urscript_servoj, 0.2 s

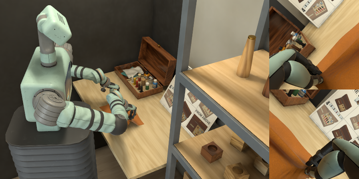R joints 67 2 -88 82 47 -84 108, 375 166 65, 0 0 -100, 91 40 0, 0, tips 12 29 104, 18 39 105, 3 37 105. L joints -23 45 -8 132 29 -81 79, 288 363 66, 0 0 -100, -92 -40 0, 0, tips 13 -32 105, 18 -42 105, 7 -42 105. Torso joints 300. Base. Camera 313 -1149 1218, 5 81 -59, 100 -6 0
servoj([1.1714, 0.0271, -1.5357, 1.4315, 0.8270, -1.4588, 1.8875]) # right
rq_move(255) # right
set_thumb([0.012, 0.029, 0.104]) # right
set_index([0.018, 0.039, 0.105]) # right
set_middle([0.003, 0.037, 0.105]) # right
servoj([-0.4049, 0.7783, -0.1345, 2.3073, 0.5127, -1.4194, 1.3735]) # left
rq_move(255) # left
set_thumb([0.013, -0.032, 0.105]) # left
set_index([0.018, -0.042, 0.105]) # left
set_middle([0.007, -0.042, 0.105]) # left
set_torso([0.300])
set_base([0.000, 0.000, 0.0000])

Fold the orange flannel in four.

servoj([1.1959, 0.0459, -1.4947, 1.4704, 0.8764, -1.5095, 1.8862]) # right
set_thumb([0.016, 0.055, 0.092]) # right
set_index([0.016, 0.023, 0.096]) # right
set_middle([0.004, 0.029, 0.100]) # right
servoj([-0.3896, 0.7943, -0.0998, 2.3545, 0.5797, -1.4832, 1.3811]) # left
rq_move(254) # left
set_thumb([0.016, -0.059, 0.092]) # left
set_index([0.015, -0.024, 0.096]) # left
set_middle([0.004, -0.033, 0.100]) # left
set_base([0.000, 0.000, 0.0002])
